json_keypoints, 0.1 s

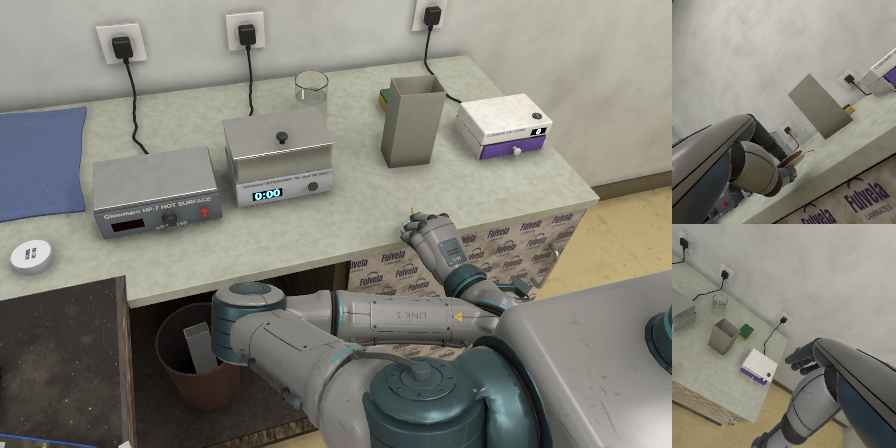R 439 -234 1223, -9 1 -100, 99 -6 -9, 93, tips 15 -10 122, 21 103 119, 4 105 123, -13 105 119, -28 101 98. L 450 20 792, 75 13 -64, -63 -11 -77, 0, tips 16 -43 123, 16 -59 122, 6 -36 83, -8 -30 72, -16 -31 62. Camera -65 348 1439, 64 -22 -73, -28 -96 5
{"right": {"points": [449.8, -234.7, 1342.5, 383.1, -230.4, 1228.0, 495.5, -236.9, 1218.0], "thumb": [14.8, -9.7, 122.0], "index": [21.3, 103.4, 119.1], "middle": [3.9, 105.1, 122.9], "ring": [-12.5, 105.4, 119.5], "little": [-28.4, 101.5, 98.4]}, "left": {"points": [359.6, 3.8, 868.8, 443.9, 18.7, 784.0, 456.5, 20.9, 799.4], "thumb": [15.6, -42.6, 122.6], "index": [16.2, -59.3, 121.7], "middle": [6.1, -36.5, 83.0], "ring": [-8.5, -29.7, 71.6], "little": [-16.3, -30.9, 61.7]}}

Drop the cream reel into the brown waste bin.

{"right": {"points": [449.7, -234.6, 1342.5, 383.0, -230.3, 1228.0, 495.5, -236.9, 1218.0]}, "left": {"points": [347.6, 3.9, 892.3, 431.5, 15.2, 806.7, 444.4, 17.0, 821.9], "thumb": [16.2, -59.9, 115.6], "index": [18.0, -48.1, 118.5], "middle": [6.2, -34.4, 79.5], "ring": [-8.5, -28.7, 67.5], "little": [-16.4, -30.3, 58.9]}}
